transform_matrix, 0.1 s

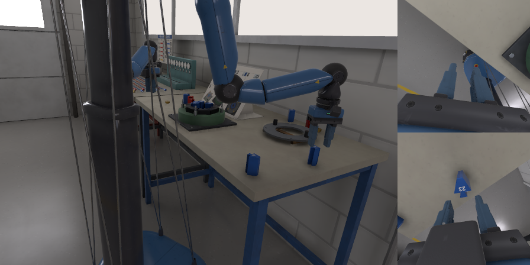R 272 -561 93, 0 0 -100, 55 -83 0, 42. L 409 335 131, 0 0 -100, -4 -100 0, 28. Base. Camera -624 -652 402, 79 51 -34, 55 -83 4
right matrix: 0.834 0.552 0.003 0.272 0.552 -0.834 -0.003 -0.561 0.001 0.004 -1.000 0.093; gripper: 0.042
left matrix: 0.999 -0.040 0.000 0.409 -0.040 -0.999 -0.001 0.335 0.000 0.001 -1.000 0.131; gripper: 0.028
base: 0.000 0.000 0.000

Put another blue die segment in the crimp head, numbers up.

right matrix: 0.834 0.552 0.003 0.273 0.552 -0.834 -0.003 -0.562 0.001 0.004 -1.000 0.091
